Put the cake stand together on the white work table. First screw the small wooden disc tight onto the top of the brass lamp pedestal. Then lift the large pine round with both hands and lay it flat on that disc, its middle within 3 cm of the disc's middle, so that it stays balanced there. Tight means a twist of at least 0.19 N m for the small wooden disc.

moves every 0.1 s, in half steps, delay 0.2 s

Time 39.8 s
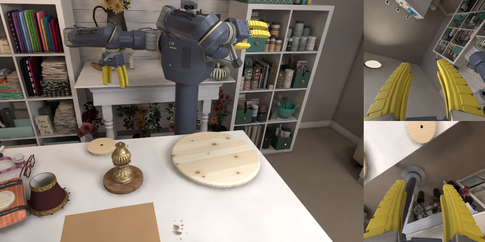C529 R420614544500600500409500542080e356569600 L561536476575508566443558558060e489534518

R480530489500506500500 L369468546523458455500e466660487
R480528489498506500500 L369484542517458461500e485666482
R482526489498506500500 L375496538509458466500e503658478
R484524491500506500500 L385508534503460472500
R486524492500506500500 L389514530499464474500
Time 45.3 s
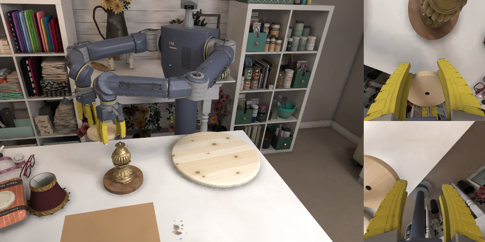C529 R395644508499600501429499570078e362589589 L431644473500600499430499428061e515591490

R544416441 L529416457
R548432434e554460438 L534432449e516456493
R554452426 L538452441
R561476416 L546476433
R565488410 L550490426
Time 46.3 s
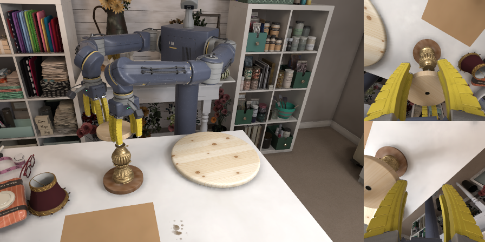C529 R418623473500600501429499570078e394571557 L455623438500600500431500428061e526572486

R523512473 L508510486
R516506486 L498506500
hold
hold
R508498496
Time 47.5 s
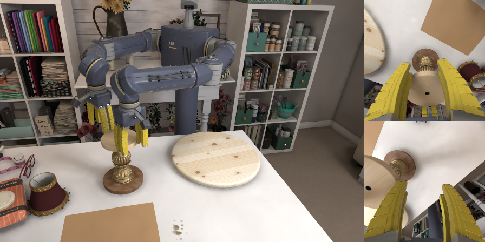C529 R423627465500600501429499570078e408573549 L460627430500600499431500428061e526574486

R508510496 L490512510
R508508496 L490508510
L490504508
hold
hold
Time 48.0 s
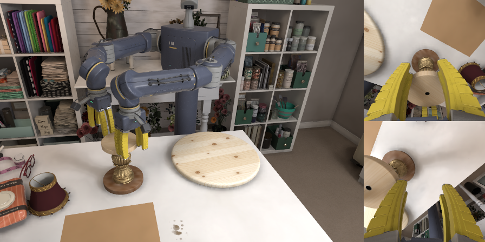C529 R423630465500600500429500570078e407576549 L460630430500600499431500428061e526576486

R502504502 L498504502502502500507
R494500510 L504498496
R487488516 L512480488
R479470521 L517460483500494500505
R473456525 L512458490500472500500e500484500
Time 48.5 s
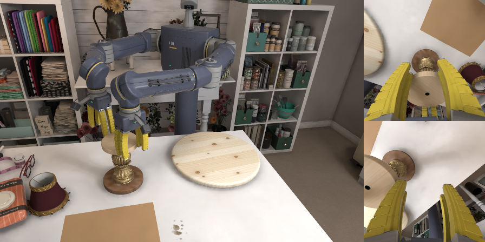C529 R423631466500600500428500570080e405576550 L460631430500600500431500428060e525576486

R465454533 L500470500500446500500
R451462548 L492484508500424500500
R438476560 L490492510500412500500
R430482566e420496561 L488500510500406500500
R434484564e426498560 L488502510500404500500
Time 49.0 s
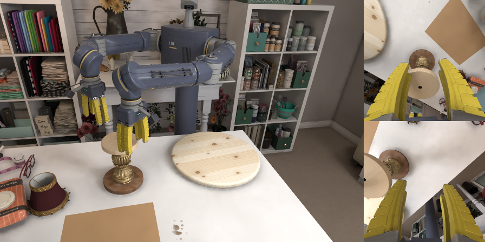C529 R417622472500600500428500570080e394570557 L462623428500600500452500413067e525573486

R446486554e444496550 L488502512500404500500
R461490539 L490500512500406500500
R479496521 L488500510500406500500
L488500510500404500500
L488502510500404500500e496498502
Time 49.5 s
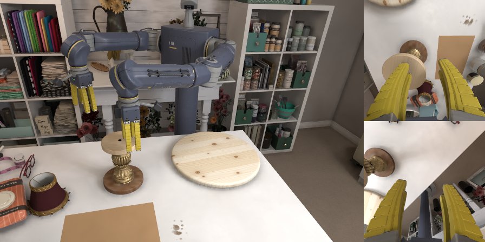C529 R400617488500600499428500570080e377569571 L459623431500600500541500409066e524575486

L490502510500404500500e496496502
L490500510500406500500e496498502
L488500512500406500500e496500502
L488500512500404500500
L488500512500404500500e496500502
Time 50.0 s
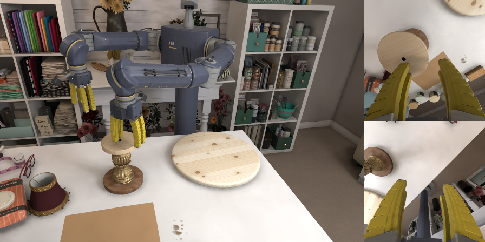C529 R399617489500600500428500570080e376568572 L456623434500600500596500472066e523576487

L488500510500404500500e496502502
L488500510500404500500e496500502
L488500512500406500500e496500502
L488500510500406500500e496502502
L488500510500404500500e496500502
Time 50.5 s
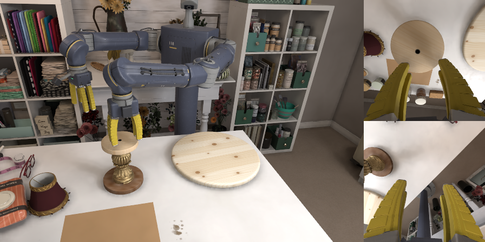C529 R399617489500600500428500570080e376568572 L453623437500600500584500555066e522576487

L490502510500404500500
L490500510500404500500e496500502
L488500510500404502500e496502502
L488500510500404500500e494502502
L490502510500406500500e494500502
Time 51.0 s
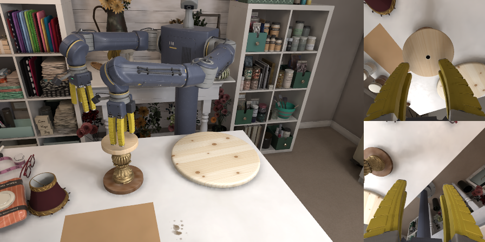C529 R399617489500600500428500570080e376568572 L450623440500600500522500598066e521576487

L488502512500406500500
L488500512500406500500
L490504510502412500500
L492508508500424500500
L494516504500452500500
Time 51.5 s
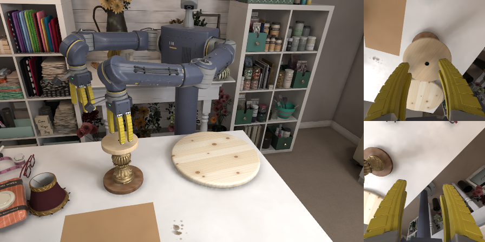C529 R399617489500600500428500570080e376568572 L447623443500600500434501575066e519577488

L496522504500478500500
L500524500e502526500
L502518500
L500510500
R500500500 L500510500500500500497
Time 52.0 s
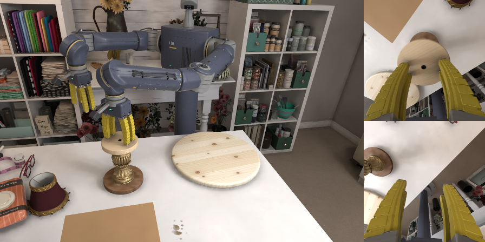C529 R399617489500600500428500570080e376568572 L446627444500600500410500544066e518582488

L500510500500500500508
hold
hold
hold
hold
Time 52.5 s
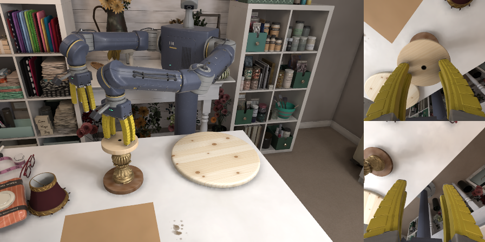C529 R399617489500600500428500570080e376568572 L446627444500600500410500544066e518583488

hold
L500500500
hold
L500500500500500500490
hold
L500502500500502500510
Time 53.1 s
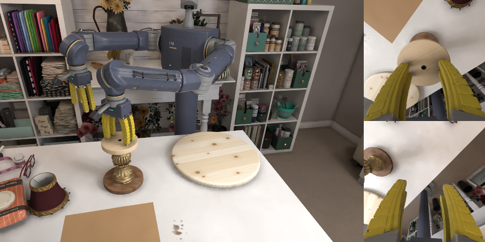C529 R399617489500600500428500570080e376568572 L446627444500600500410500544065e518583488

L500504498500532500506
L500510498500574500500
L502512500500600500500
L502510500500608500500
L500510500500610500493
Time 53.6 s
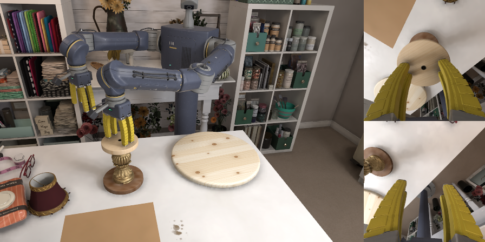C529 R399617489500600500428500570080e376568572 L446627444500600500418500557065e518582488

L500510500500610500500
L500510500500610498500
L500510500500610498500
L498510500500610500500
L500510500500610500500
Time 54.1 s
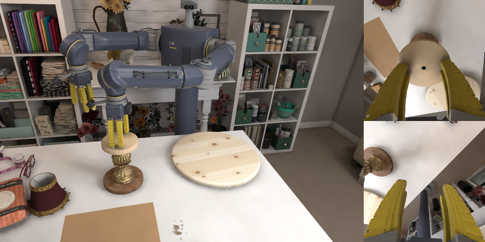C529 R399617489500600500428500570080e376568572 L446627444500600500500500600075e520577488

L500510500500608500500e502498500
L498510500500608500500
L498510500500610500500
L498510500500610500500
L498510502500608500500
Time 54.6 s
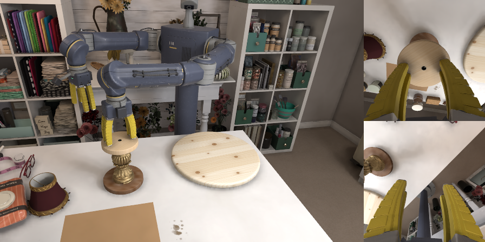C529 R399617489500600500428500570080e376568572 L446627444500600500583500556070e520574488

L498510502500608500500
L498510502500610500500
L498510502500610500500
L498510502500610500500
L498510502500610500500
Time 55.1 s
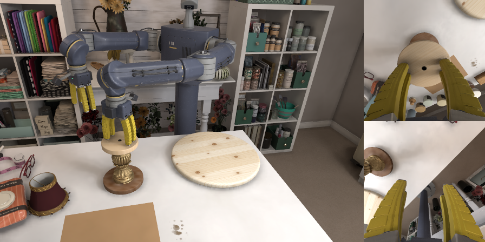C529 R399617489500600500428500570080e376568572 L446627444500600500589500453069e520570488

L498510502500608500500
L498510502500608500500e498502500
L498510502502610500500e498502500
L498510502500610500500e498500500
L498510502500610500500e498496502
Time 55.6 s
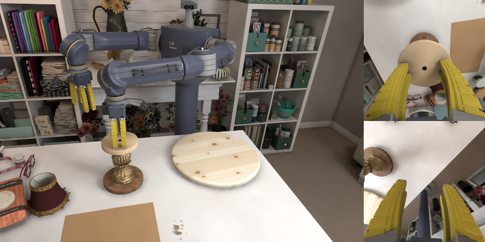C529 R399617489500600500428500570080e376568572 L446627444500600500521500402069e520568488

L498510502500610500500e496496502
L498508502500610498500e498498502
L498508502500608500500
L498508502500608500500
L500508502500610500500
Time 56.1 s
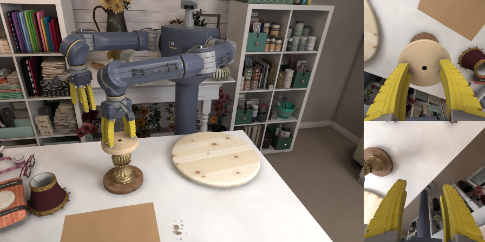C529 R399617489500600500428500570080e376568572 L446627444500600500430500428069e519566489

L500508502500604500500
L500508502500594500500
L498506502500578500505e492482506
L498498502500546498500e486460512
L500490500500504500500e484454514
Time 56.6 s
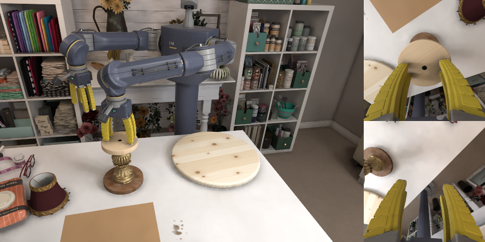C529 R399617489500600500428500570080e376568572 L446627444500600500401500515069e520564489

L500490498500450500500e490470510
L502492498500408500500
L500500500500390500500
L500500500500390500500
L500500500500390500500
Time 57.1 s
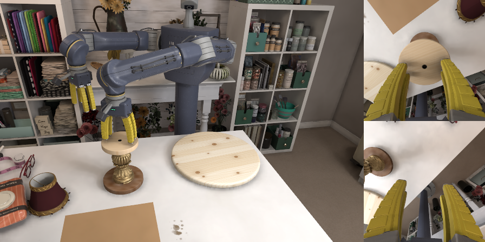C529 R399617489500600500428500570080e376568572 L446626444500600500402500519075e517556491

L500498500500388500500
L500500500500388500500
L500500500500390500500
L500500500500390500500
L500500500500388500500
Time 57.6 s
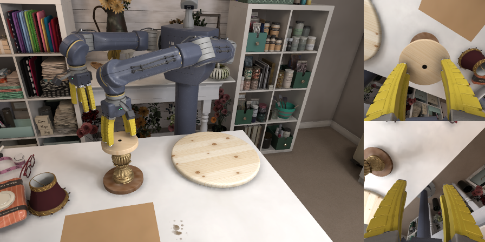C529 R399617489500600500428500570080e376568572 L446626444500600500439500421075e517557491

L500500500498388500500
L500500500498390500500
L500500500500390500500
L500500500500388502500
L500500500500390500500
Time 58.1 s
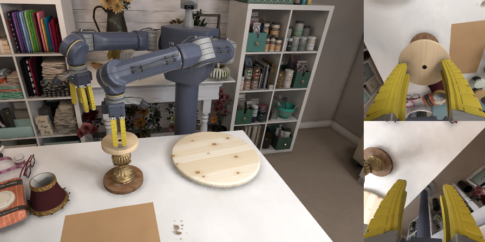C529 R399617489500600500428500570080e376568572 L446626444500600500533500406075e517557491

L500500500500390500500
L500500500500388500500
L500500500500388500500
L500500500500390500500
L500500500500390500500
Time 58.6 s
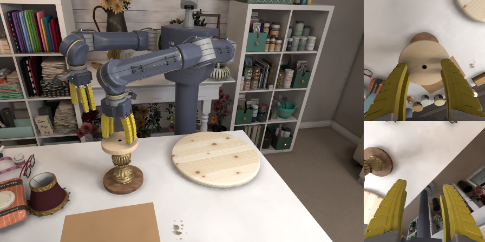C529 R399617489500600500428500570080e376568572 L446626444500600500594500467075e518557491

L500500500500388500500
L500500500500388500500
L500500500500390500500
L500500500500390500490
L500500500500390500500
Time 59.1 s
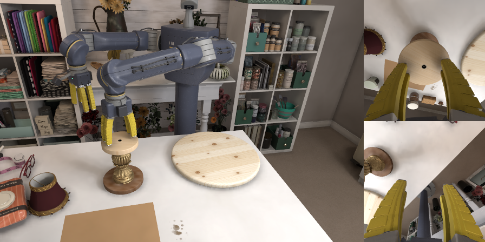C529 R399617489500600500428500570080e376568572 L446626444500600500578500562075e518558491

L500502500500390500500
L500502500500388500500
L500504500500402500500
L500514500500442500500
L500520500
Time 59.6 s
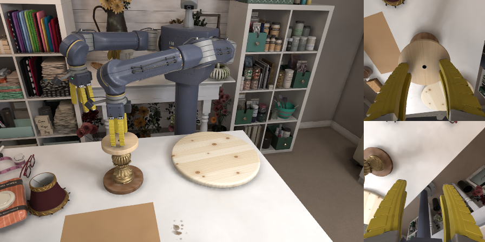C529 R399617489500600500428500570080e376568572 L446626444500600500481500598066e518558490

L500516500
hold
hold
L500500498500500500500
hold
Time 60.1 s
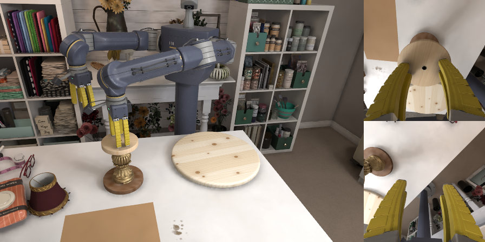C529 R399617489500600500428500570080e376568572 L446627444500600500456500590066e518559490

hold
L500502502
hold
L500504500500520500505
L500510500500562500500
